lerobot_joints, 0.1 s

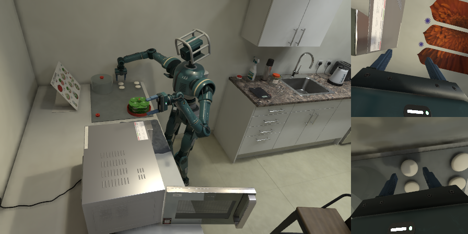R joints 74 92 -90 76 84 -75 87, 319 -678 973, -4 -17 -98, -98 19 1, 68. L joints 42 44 -12 125 23 -70 122, 560 291 1309, 100 -2 -9, 9 -2 100, 88. Torso joints 483. Base. Camera 1120 1242 2056, -51 -63 -59, -82 56 11
{"right_j1.pos": 73.7, "right_j2.pos": 92.4, "right_j3.pos": -89.7, "right_j4.pos": 76.1, "right_j5.pos": 84.0, "right_j6.pos": -74.5, "right_j7.pos": 86.5, "right_grip.pos": 62, "left_j1.pos": 42.2, "left_j2.pos": 44.0, "left_j3.pos": -12.1, "left_j4.pos": 125.0, "left_j5.pos": 23.0, "left_j6.pos": -70.3, "left_j7.pos": 122.1, "left_grip.pos": 80, "t1.pos": 482.6, "forward.pos": 0.0, "left.pos": 0.0, "turn_left.pos": 0.0}

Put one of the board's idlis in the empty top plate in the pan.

{"right_j1.pos": 73.0, "right_j2.pos": 92.0, "right_j3.pos": -90.2, "right_j4.pos": 75.7, "right_j5.pos": 84.3, "right_j6.pos": -73.3, "right_j7.pos": 86.5, "right_grip.pos": 62, "left_j1.pos": 42.2, "left_j2.pos": 44.0, "left_j3.pos": -12.1, "left_j4.pos": 125.0, "left_j5.pos": 23.0, "left_j6.pos": -70.3, "left_j7.pos": 122.1, "left_grip.pos": 80, "t1.pos": 482.5, "forward.pos": 0.1, "left.pos": 0.2, "turn_left.pos": 0.0}
